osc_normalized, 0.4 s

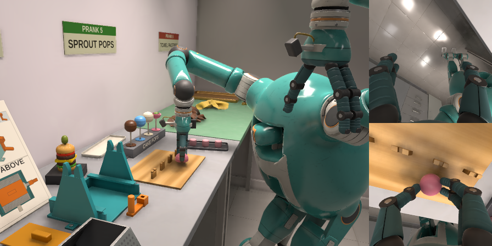R 401 -139 895, 0 0 -100, -33 -94 0, 37, tips 0 -28 145, 12 27 146, -12 26 147. L 345 398 1166, 0 0 -100, 0 -100 0, 126, tips 0 75 145, 12 -74 147, -12 -74 147. Base. Camera 758 812 1283, -35 -90 -26, -94 35 3

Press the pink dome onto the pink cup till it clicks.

[-0.031, -0.444, 0.241, 0.000, 0.000, 0.000, 0.64, 0.000, 0.000, 0.000, 0.000, 0.000, 0.000, 0.000, 0.000, 0.000, 0.000, 0.000, 0.000, 0.000, 0.000, 0.000, -1.00, 0.000, 0.000, 0.000, 0.000, 0.000, 0.000, 0.000, 0.000, 0.000, 0.000, 0.000, 0.000]
